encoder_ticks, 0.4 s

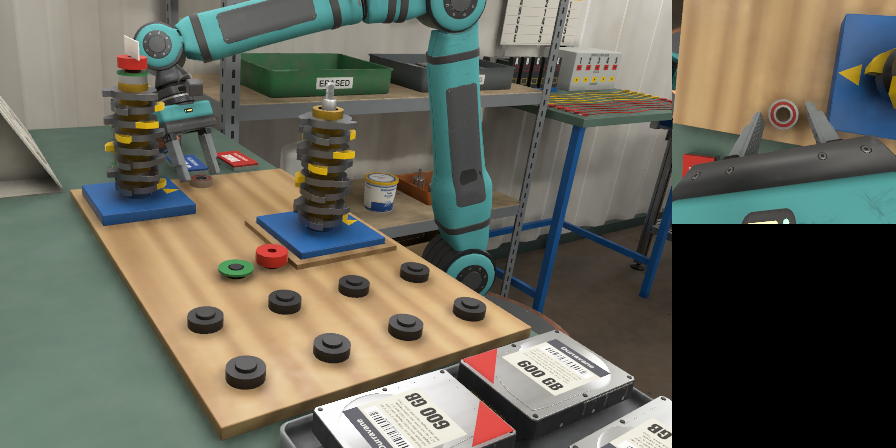R joints 6 7 101 21 89 49, 660 19 899, -24 38 -89, 85 52 -1, 58. Camera 833 1107 1255, -35 -86 -38, -93 35 8
2114,2127,3194,2286,3066,2610,58

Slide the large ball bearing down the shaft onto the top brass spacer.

2114,2128,3202,2286,3058,2606,29
